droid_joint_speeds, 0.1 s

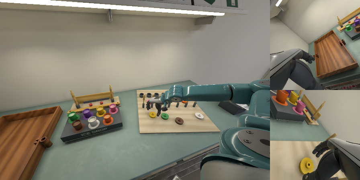R joints 79 96 -86 124 -123 42 -139, 436 -419 52, 0 0 -100, 100 4 0, 63, tips 15 8 125, 24 86 126, 7 86 125. L joints 36 87 20 126 92 -99 35, 389 391 315, 0 0 -100, -100 0 0, 96, tips 15 12 123, 21 -106 124, 4 -106 125. Torso joints 230. Base. Head -38 33. Camera 171 -55 504, 66 -52 -54, -62 -79 0

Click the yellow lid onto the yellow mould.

[0.00, -0.01, 0.00, -0.01, 0.00, 0.00, -0.01, 0.34, 0.000, 0.000, 0.000, 0.000, 0.000, 0.000, 0.000, 0.000, 0.000, 0.00, 0.02, -0.01, 0.00, 0.01, 0.02, 0.00, 0.00, 0.000, 0.000, 0.000, 0.000, 0.000, 0.000, 0.000, 0.000, 0.000, 0.000, 0.000, 0.000, 0.00, 0.00, 0.00]
